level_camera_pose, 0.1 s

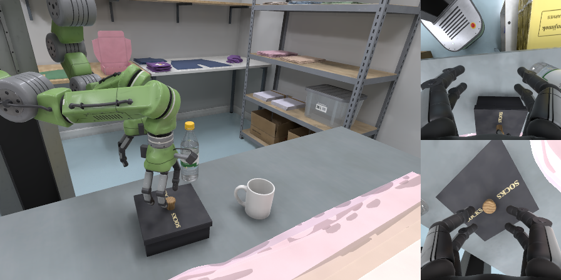R -109 429 531, -1 100 0, -24 -1 -97, 55, tips 19 -35 147, 18 36 146, -18 35 147, -18 -35 146. L -211 433 719, 0 100 0, 92 0 39, 94, tips 18 55 146, 18 -55 147, -18 -55 147, -18 55 147. Base. Camera 538, 2 45 89, 100 -3 0
R473607383499600500476499403055t500500500i500500500m500500500r500500500 L447608430500600500592500539094t500500500i500500500m500500500r500500500 B500500500

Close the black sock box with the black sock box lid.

R468600379499600500476500403063t500494500i500506500m500507500r500493500
